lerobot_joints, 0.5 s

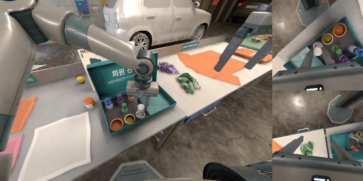R joints -4 121 27 113 -53 96 -147, 410 -440 1161, 0 0 -100, 0 100 0, 128. L joints 117 5 -105 117 109 -67 95, 408 -71 942, 0 0 -100, 18 98 0, 39. Torso joints 622. Base. Head -7 45. Camera 135 -12 1350, 70 -8 -71, -12 -99 0
{"right_j1.pos": -3.8, "right_j2.pos": 120.8, "right_j3.pos": 26.9, "right_j4.pos": 112.9, "right_j5.pos": -53.0, "right_j6.pos": 95.9, "right_j7.pos": -146.5, "right_grip.pos": 100, "left_j1.pos": 116.7, "left_j2.pos": 4.6, "left_j3.pos": -105.4, "left_j4.pos": 117.4, "left_j5.pos": 109.1, "left_j6.pos": -67.3, "left_j7.pos": 94.7, "left_grip.pos": 30, "t1.pos": 622.2, "forward.pos": 0.0, "left.pos": 0.0, "turn_left.pos": 0.0, "pan.pos": -6.9, "tilt.pos": 44.7}

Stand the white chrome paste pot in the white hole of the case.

{"right_j1.pos": -3.8, "right_j2.pos": 120.8, "right_j3.pos": 27.0, "right_j4.pos": 112.9, "right_j5.pos": -53.0, "right_j6.pos": 95.9, "right_j7.pos": -146.5, "right_grip.pos": 100, "left_j1.pos": 115.7, "left_j2.pos": 4.4, "left_j3.pos": -106.4, "left_j4.pos": 117.8, "left_j5.pos": 107.6, "left_j6.pos": -66.5, "left_j7.pos": 95.4, "left_grip.pos": 28, "t1.pos": 622.2, "forward.pos": 0.0, "left.pos": 0.0, "turn_left.pos": 0.0, "pan.pos": -6.9, "tilt.pos": 44.7}
